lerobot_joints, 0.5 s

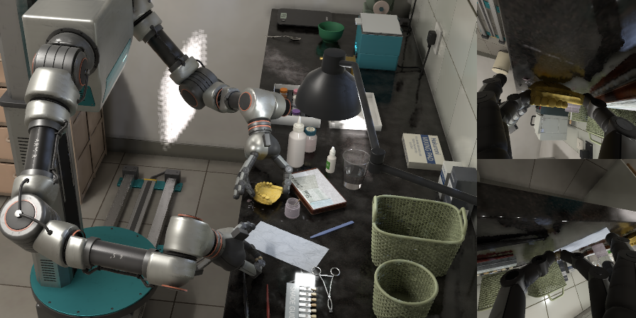R joints -3 59 10 84 -80 62 46, 556 -506 26, 59 49 -64, -48 85 21, 5, tips 0 -11 144, 23 77 145, 0 12 147, -23 78 145. L joints 41 -9 -41 73 -135 65 66, 565 -248 27, 22 -73 -64, 94 34 -6, 69, tips 0 46 145, 23 -78 145, 0 -42 147, -23 -78 145. Torso joints 609. Camera 583 -1553 1000, -6 83 -56, 99 10 4
{"right_j1.pos": -2.8, "right_j2.pos": 58.7, "right_j3.pos": 9.6, "right_j4.pos": 83.7, "right_j5.pos": -79.9, "right_j6.pos": 62.3, "right_j7.pos": 45.7, "right_grip.pos": 4, "right_thumb_x.pos": 0.0, "right_thumb_y.pos": -10.6, "right_thumb_z.pos": 144.4, "right_index_x.pos": 23.0, "right_index_y.pos": 77.2, "right_index_z.pos": 145.0, "right_middle_x.pos": 0.0, "right_middle_y.pos": 11.7, "right_middle_z.pos": 146.8, "right_ring_x.pos": -23.0, "right_ring_y.pos": 77.7, "right_ring_z.pos": 144.8, "left_j1.pos": 41.2, "left_j2.pos": -9.5, "left_j3.pos": -41.2, "left_j4.pos": 73.1, "left_j5.pos": -135.5, "left_j6.pos": 64.9, "left_j7.pos": 65.5, "left_grip.pos": 55, "left_thumb_x.pos": 0.0, "left_thumb_y.pos": 45.5, "left_thumb_z.pos": 144.8, "left_index_x.pos": 23.0, "left_index_y.pos": -78.0, "left_index_z.pos": 144.8, "left_middle_x.pos": 0.0, "left_middle_y.pos": -41.6, "left_middle_z.pos": 146.5, "left_ring_x.pos": -23.0, "left_ring_y.pos": -77.9, "left_ring_z.pos": 144.8, "t1.pos": 609.4}

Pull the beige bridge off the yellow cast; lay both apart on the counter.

{"right_j1.pos": -2.6, "right_j2.pos": 57.4, "right_j3.pos": 9.8, "right_j4.pos": 83.1, "right_j5.pos": -81.2, "right_j6.pos": 62.6, "right_j7.pos": 44.8, "right_grip.pos": 0, "right_thumb_x.pos": 0.0, "right_thumb_y.pos": -6.4, "right_thumb_z.pos": 142.3, "right_index_x.pos": 23.0, "right_index_y.pos": 79.5, "right_index_z.pos": 144.0, "right_middle_x.pos": 0.0, "right_middle_y.pos": 4.4, "right_middle_z.pos": 144.0, "right_ring_x.pos": -23.0, "right_ring_y.pos": 79.7, "right_ring_z.pos": 144.1, "left_j1.pos": 41.0, "left_j2.pos": -9.5, "left_j3.pos": -41.4, "left_j4.pos": 72.7, "left_j5.pos": -135.5, "left_j6.pos": 64.4, "left_j7.pos": 65.1, "left_grip.pos": 43, "left_thumb_x.pos": 0.0, "left_thumb_y.pos": 27.5, "left_thumb_z.pos": 142.4, "left_index_x.pos": 23.0, "left_index_y.pos": -78.8, "left_index_z.pos": 144.7, "left_middle_x.pos": 0.0, "left_middle_y.pos": -15.0, "left_middle_z.pos": 141.1, "left_ring_x.pos": -23.0, "left_ring_y.pos": -78.8, "left_ring_z.pos": 144.7, "t1.pos": 610.2}
